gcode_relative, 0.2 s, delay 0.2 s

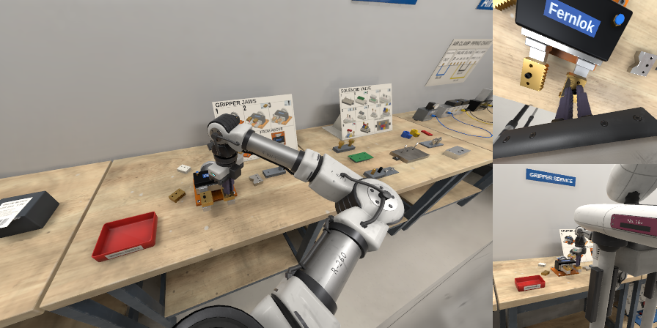R 635 -130 971, 0 0 -100, 50 -87 0, 9. Base. Camera 249 -33 1385, 73 -31 -61, -39 -92 0

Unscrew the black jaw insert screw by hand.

G91 G1 X-0.1 Y0.2 Z0.4 A0.0 B0.0 C-0.9 S13.9
